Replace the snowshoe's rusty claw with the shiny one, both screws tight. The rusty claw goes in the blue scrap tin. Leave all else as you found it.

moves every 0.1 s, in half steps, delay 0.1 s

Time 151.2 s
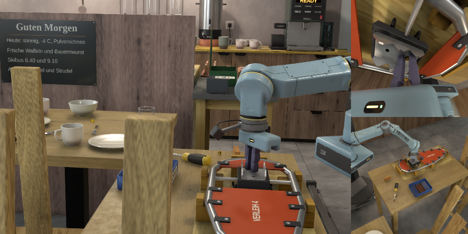C512 R548594542500600500447500585013e626534564

R500500496500410500500e492474512
R499500493500390500500
R501500494501388498500
R502502496503386499500
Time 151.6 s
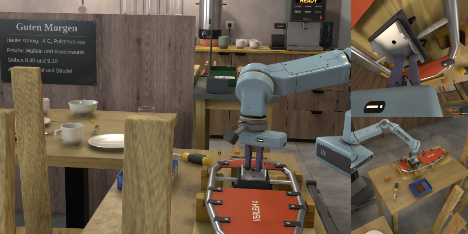C512 R548593541500600500406500535014e624529566

R502502496502388501500
R505500496500388500500
R504500497500388500500e486470520
R505500498502388501500
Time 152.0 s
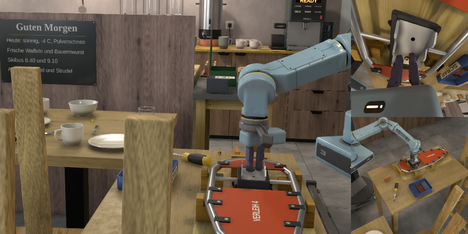C512 R549594540500600499417500444014e620519572

R507500499502390501500
R506500501503390499500
R506500501502390501500
R506500501500390500500e486476522
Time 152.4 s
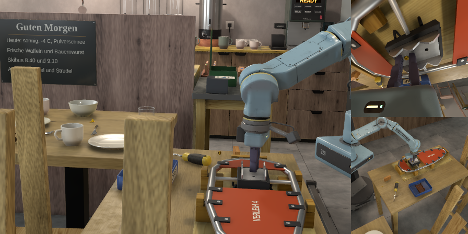C512 R550594540500600500476500403014e617514576

R507498504502388501500
R504500505502390501500
R504500505500388500500
R501500507502390501500
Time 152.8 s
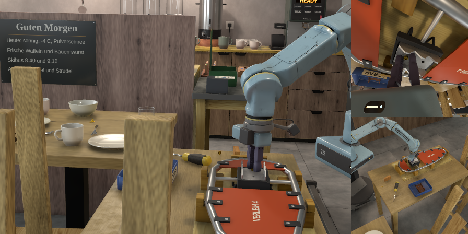C512 R551594540500600500557500418014e614509581

R502500505502388501500
R502500505502388501500
R499500506500390500500e478488525
R499500506500388500500
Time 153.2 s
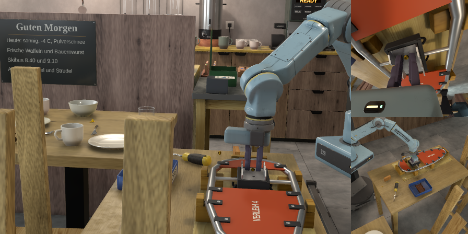C512 R552593542500600500599500488014e608505588

R497502505502390501500
R495500506502390501500
R495498504500388500500
R495500504500386500500
